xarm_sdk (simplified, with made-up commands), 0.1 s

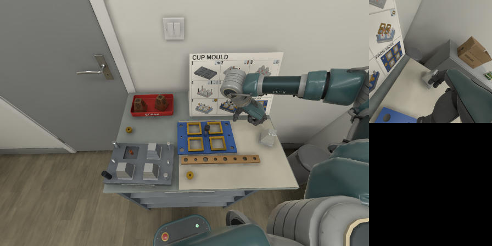R 419 -377 124, 0 1 -100, -36 -93 -1, 75, tips 15 2 125, 24 92 126, 6 92 125, -10 40 66, -21 39 59. Base. Head -16 55. Camera 123 -25 649, 55 -15 -82, -27 -96 0
arm.set_servo_cartesian([418.7, -377.2, 124.4, -179.6, 0.4, -21.3])
arm.set_gripper_position(665)
arm.move_thumb(14.8, 1.7, 124.5)
arm.move_index(23.9, 91.8, 125.5)
arm.move_middle(6.1, 91.9, 125.2)
arm.move_ring(-9.6, 40.0, 65.8)
arm.move_little(-21.1, 39.2, 59.2)
base.move(0.0, 0.0, 0.0)
head.move(-15.9, 54.9)

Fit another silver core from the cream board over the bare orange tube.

arm.set_servo_cartesian([403.0, -400.8, 124.8, -180.0, 0.4, -25.2])
arm.set_gripper_position(669)
arm.move_thumb(14.9, 1.0, 124.5)
arm.move_index(23.9, 91.6, 125.6)
arm.move_middle(6.3, 91.7, 125.3)
arm.move_ring(-9.6, 39.9, 65.8)
arm.move_little(-20.9, 39.1, 59.2)
base.move(0.0, -0.1, 0.0)
